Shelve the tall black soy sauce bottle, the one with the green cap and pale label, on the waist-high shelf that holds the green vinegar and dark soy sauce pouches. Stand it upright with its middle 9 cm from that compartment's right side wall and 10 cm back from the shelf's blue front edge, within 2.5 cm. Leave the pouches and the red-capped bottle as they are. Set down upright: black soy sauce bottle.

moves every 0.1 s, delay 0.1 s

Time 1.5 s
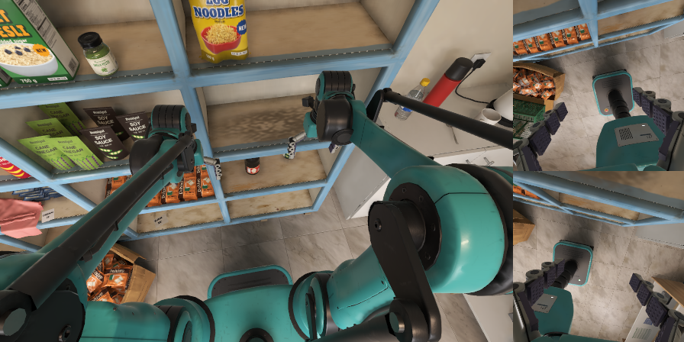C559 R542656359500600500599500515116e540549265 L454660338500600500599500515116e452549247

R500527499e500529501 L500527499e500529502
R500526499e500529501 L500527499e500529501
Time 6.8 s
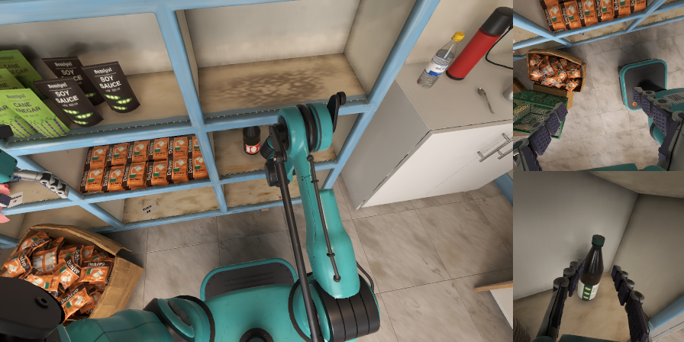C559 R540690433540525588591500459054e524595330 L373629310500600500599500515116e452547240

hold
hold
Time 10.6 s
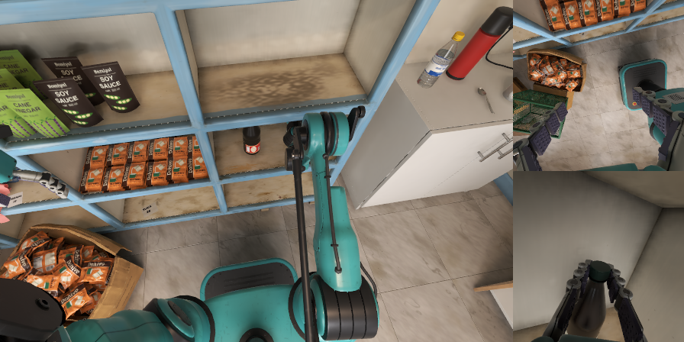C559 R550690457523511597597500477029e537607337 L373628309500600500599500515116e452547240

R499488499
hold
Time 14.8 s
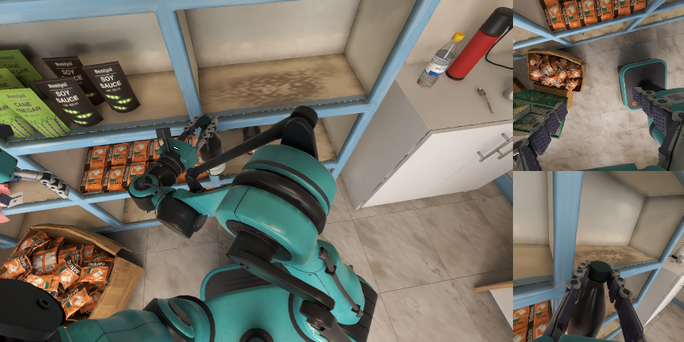C559 R461625367537511592593500463029e510554270 L373629310500600500599500515116e453547240

R461434498501483500500
R460435503501482500500
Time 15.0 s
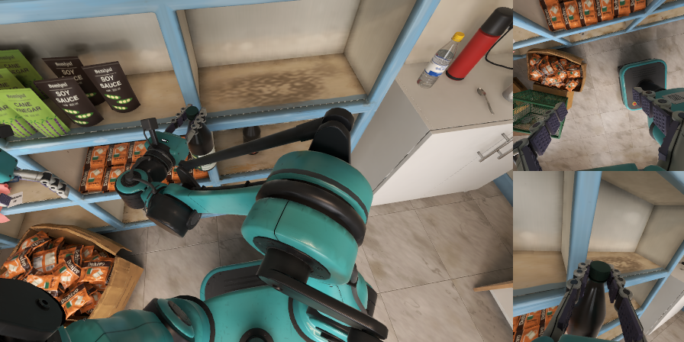C559 R455615367528512595596500472029e516552266 L373629310500600500599500515116e453547240

R459437508502482500500
R458441517502481500500
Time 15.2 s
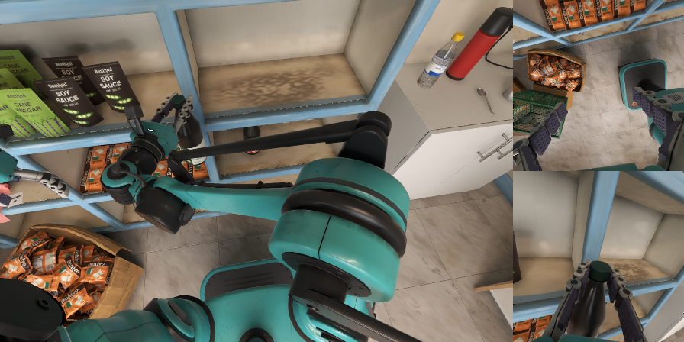C559 R449605367519512597598500481029e520550264 L373629310500600500599500515116e453547240

R458447527502480500500
R460459541501480500500
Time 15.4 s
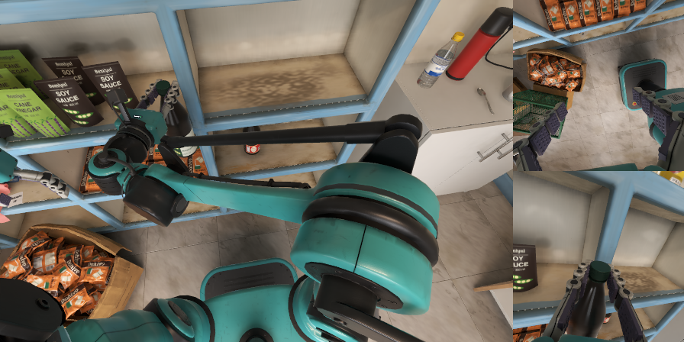C559 R442596370509511599600500491029e523549263 L373629310500600500599500515116e453547240

R464472552501481500500
R469486561501483500500
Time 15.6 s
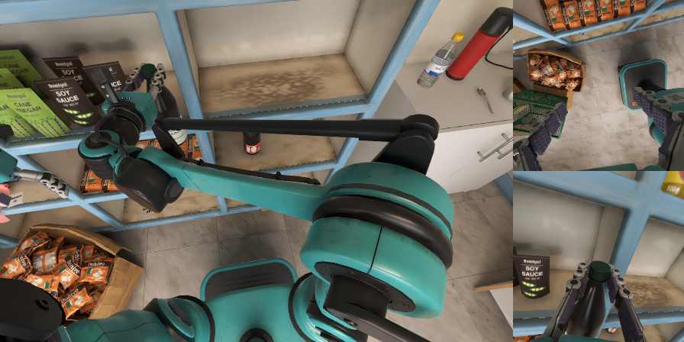C559 R435590377499511599600500501029e523550265 L373629310500600500599500515116e453547240

R475497565501486500500
R481505563501490500500
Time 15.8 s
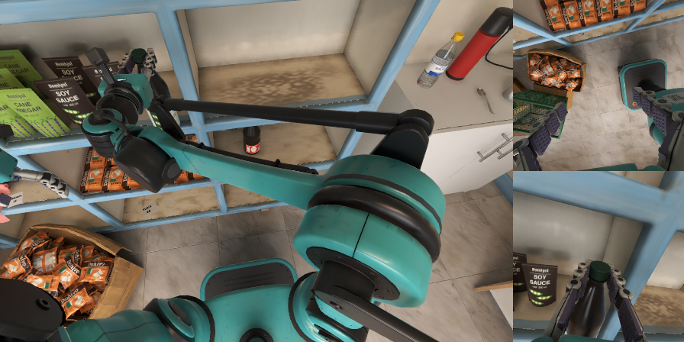C559 R430588386490511599599500510029e520551268 L373629310500600500599500515116e453547240

R486510556500493500500
R491510544500495500500
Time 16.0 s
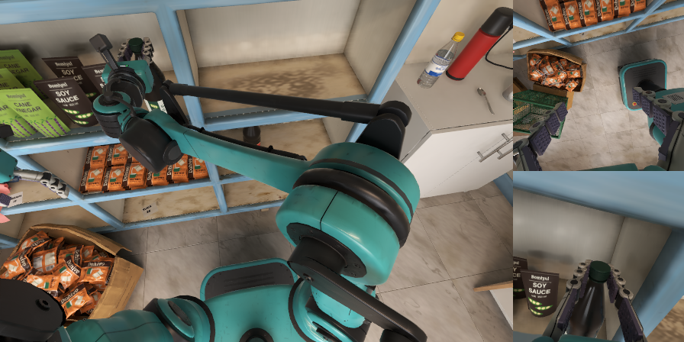C559 R427589396485510598599500516029e516553273 L373629310500600500599500515116e453547240

R495509532
R498507519
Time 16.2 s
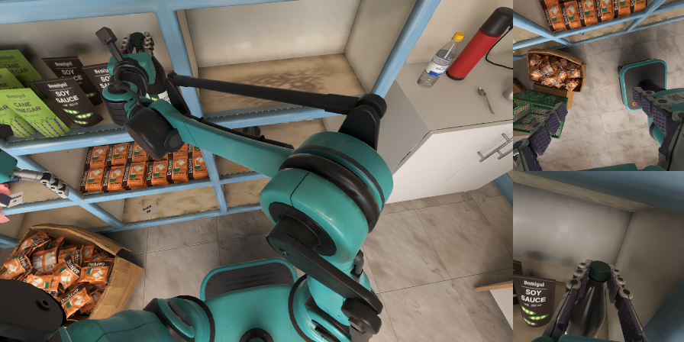C559 R425591403482510598598500518029e514554276 L373629309500600500599500515116e453547240

R500507509
hold
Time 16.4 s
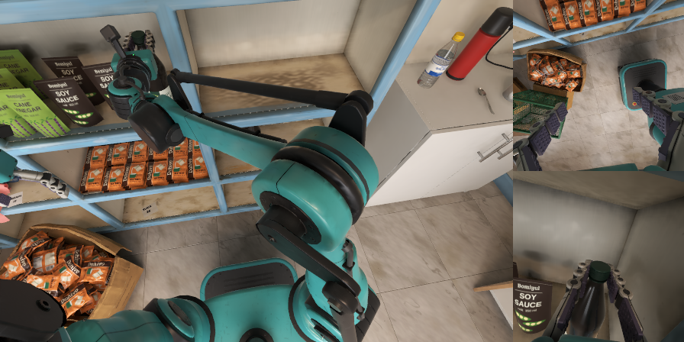C559 R424593407481510598598500519029e513555278 L373629309500600500599500515116e453547240

hold
hold
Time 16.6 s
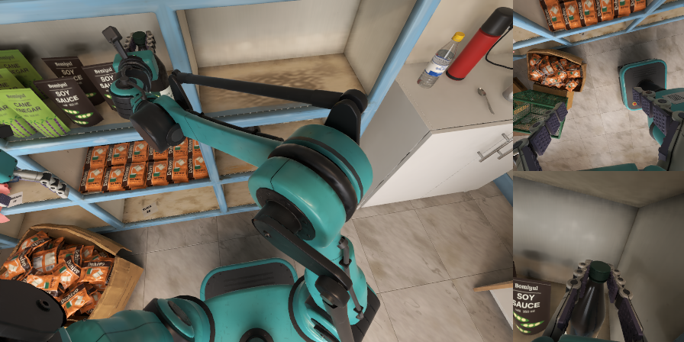C559 R424594407481510598598499519029e513555278 L373629310500600500599500515116e453547240

hold
R501497500
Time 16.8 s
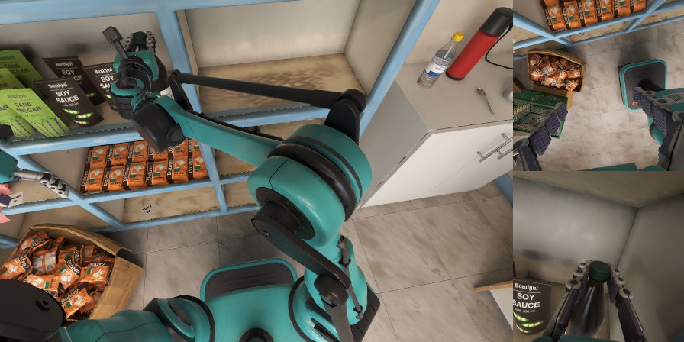C559 R424594407481510598598499519029e513555279 L373629310500600500599500515116e453547240

hold
hold
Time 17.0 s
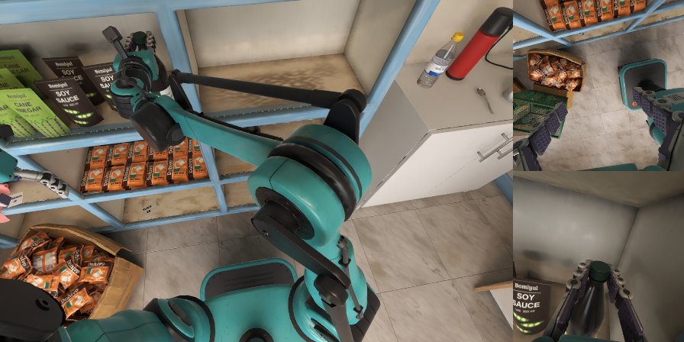C559 R424594407481510598598499519029e513555278 L373629310500600500599500515116e453547240

hold
hold
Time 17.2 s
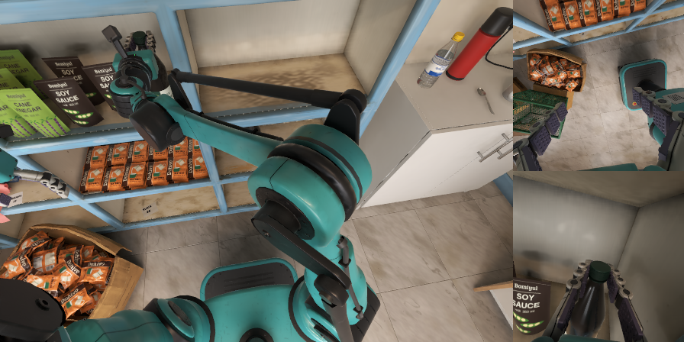C559 R424594407481511598598499519029e513555278 L373629310500600500599500515116e453547240

hold
hold
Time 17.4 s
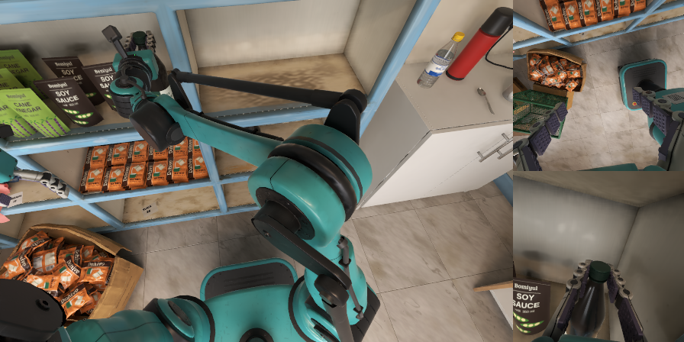C559 R424594407481511598598499519029e513555278 L373629310500600500599500515116e453547240

hold
R501497499500500500500
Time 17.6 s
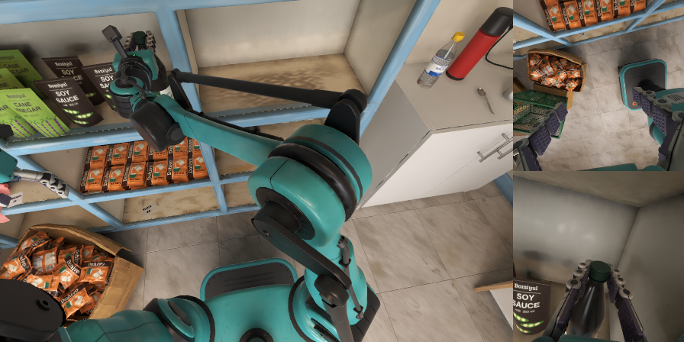C559 R424594407481511598598500519029e513555278 L373629310500600500599500515116e453547240

R501498499500500500540
hold
R502498499
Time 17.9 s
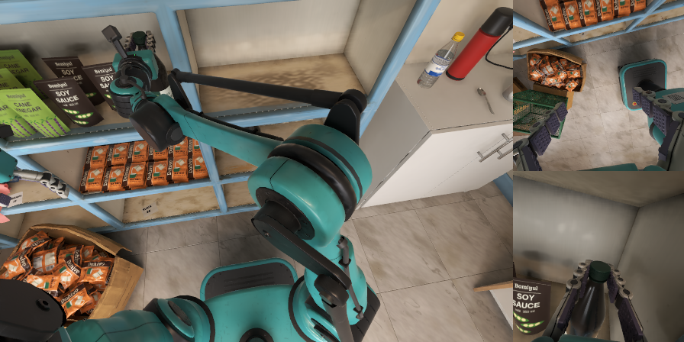C559 R424593407481511598598499519035e513555278 L373629310500600500599500515116e453547240

hold
hold
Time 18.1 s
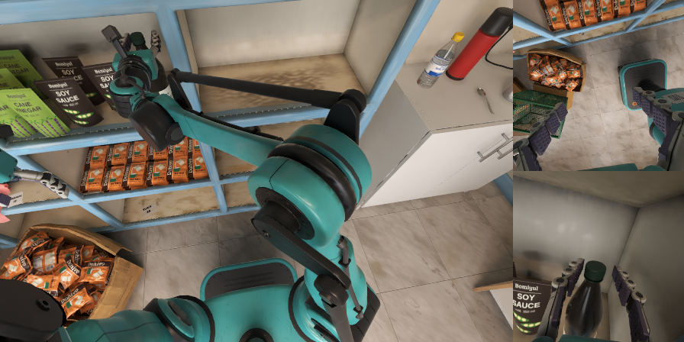C559 R424593407481511598598499519069e513555278 L373629310500600500599500515116e453547240

hold
R501498498
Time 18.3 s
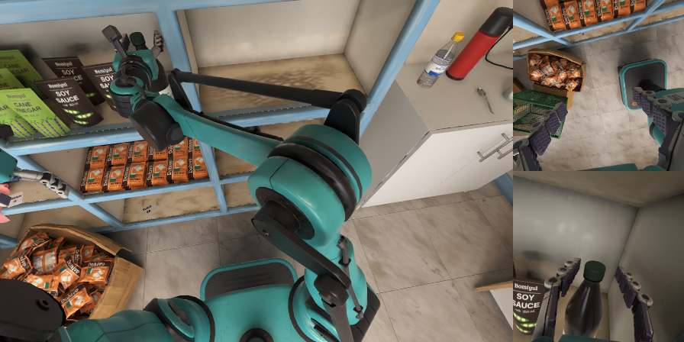C559 R424594407481511598598499519069e513555278 L373629310500600500599500515116e453547240

R503500493
R504501486
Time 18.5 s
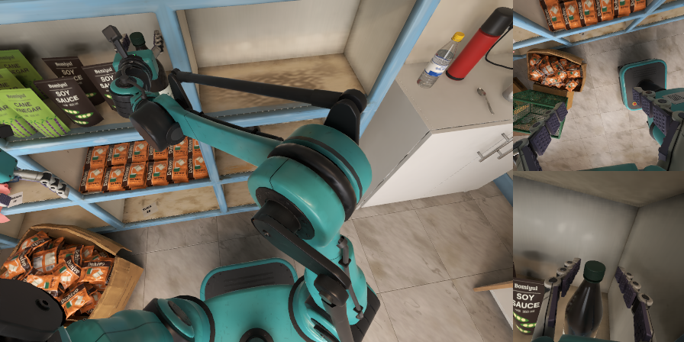C559 R424594407481511598598499519069e513555278 L373629310500600500599500515116e453547240

R507501475
R508499465
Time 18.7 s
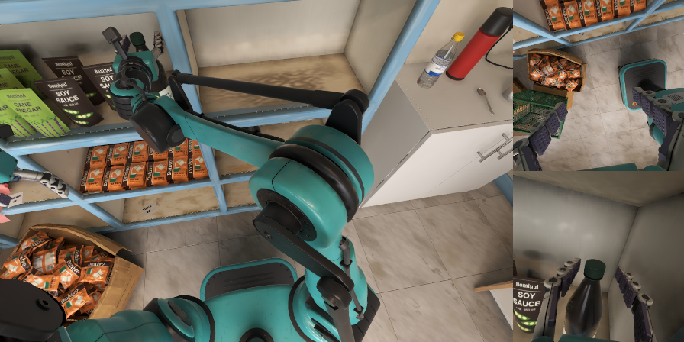C559 R425594405481511598598499519069e514554277 L373629310500600500599500515116e453547240

R510497454500500501500
R511496445
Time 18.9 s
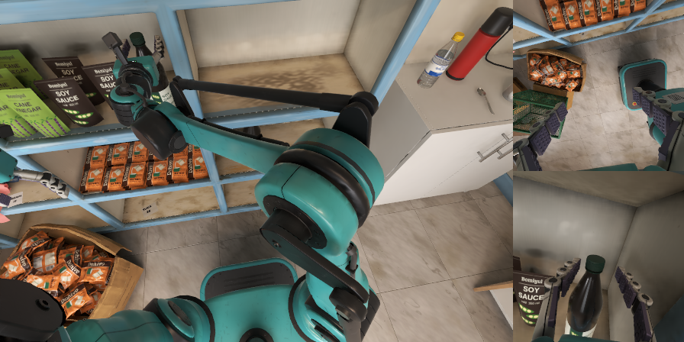C559 R426594399481511598598499519069e517553273 L373629310500600500599500515116e453547240

R513495441
R513495440
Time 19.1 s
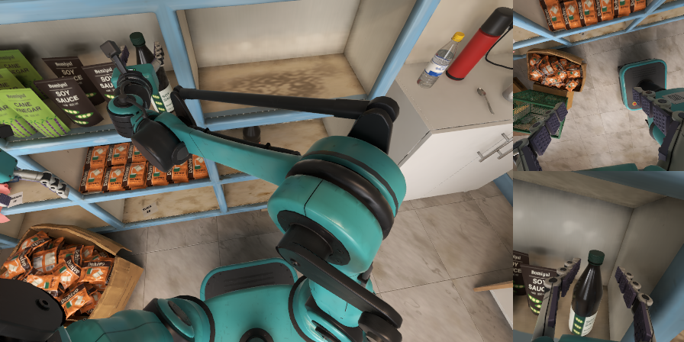C559 R427594391481511598598500519069e521551268 L373629310500600500599500515116e453547240

R513495445
R511495453
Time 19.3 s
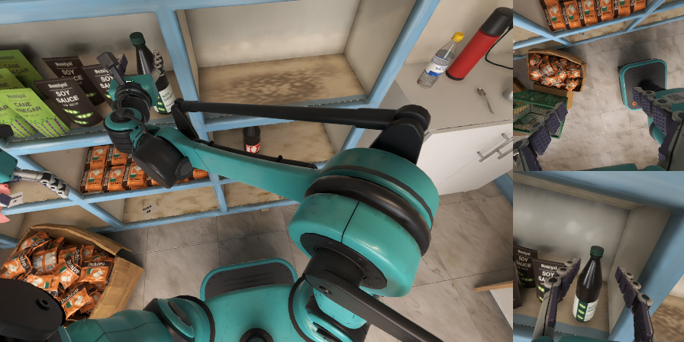C559 R429593381481511598598500519069e525549264 L373629310500600500599500515116e453547240

R509496464
R507497474
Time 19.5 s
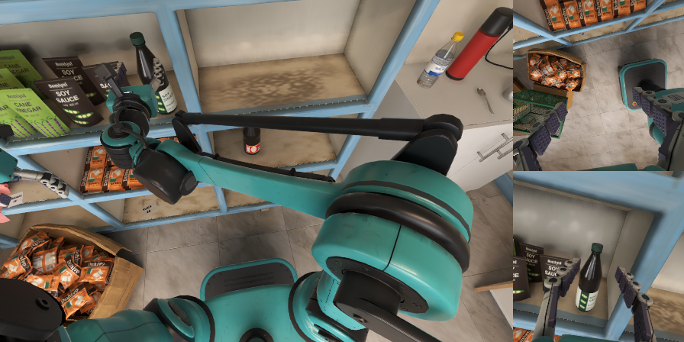C559 R431593374481511598598500519069e528548261 L373629310500600500599500515116e452547241

R505498484
R503498492
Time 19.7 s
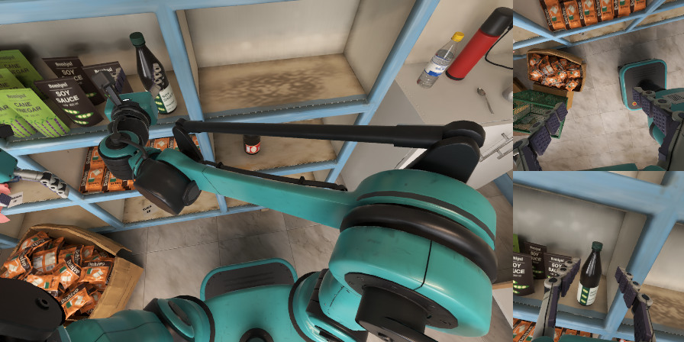C559 R432593370481511598598500519069e530548260 L373629310500600500599500515116e452547241

hold
hold
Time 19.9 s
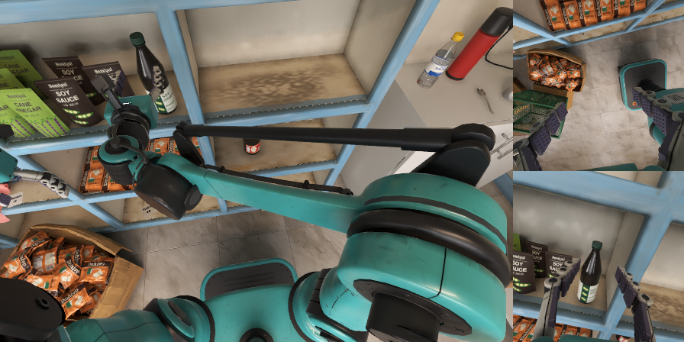C559 R432593369481511598598500519069e530548260 L373629310500600500599500515116e452547241

R501498499
hold
